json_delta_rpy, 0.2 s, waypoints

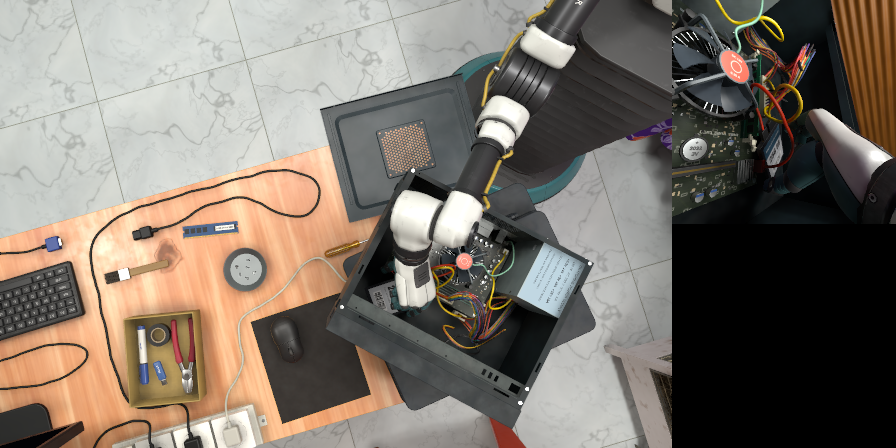R 695 -183 237, 39 -19 -90, 52 85 4, 56, tips 15 -2 124, 15 95 125, 6 43 74, -10 40 66, -21 39 59. Camera 694 -323 1256, -5 -3 -100, -48 87 0

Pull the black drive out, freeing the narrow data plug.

{"arm": {"position": {"x": 6.2, "y": -0.3, "z": -13.0}, "rotation": {"roll": 0.7, "pitch": 1.0, "yaw": -0.5}, "thumb": {"thumb_x": 0.1, "thumb_y": 0.1, "thumb_z": 0.0}, "index": {"index_x": 0.0, "index_y": 0.2, "index_z": 0.0}, "middle": {"middle_x": 0.0, "middle_y": 0.2, "middle_z": -0.8}, "ring": {"ring_x": -0.1, "ring_y": -0.1, "ring_z": 0.0}, "little": {"little_x": 0.3, "little_y": 0.0, "little_z": 0.0}}}
